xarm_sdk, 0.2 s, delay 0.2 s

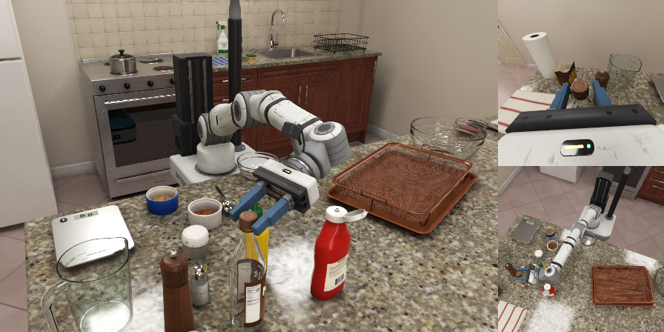R 839 -281 228, 24 -91 -35, -97 -25 0, 45. Camera 1319 -542 589, -79 43 -43, 47 88 1
arm.set_servo_cartesian([838.9, -280.9, 228.2, 179.3, -69.5, -74.7])
arm.set_gripper_position(344)

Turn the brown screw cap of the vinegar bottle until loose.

arm.set_servo_cartesian([838.9, -280.8, 228.1, 179.5, -69.5, -74.8])
arm.set_gripper_position(35)
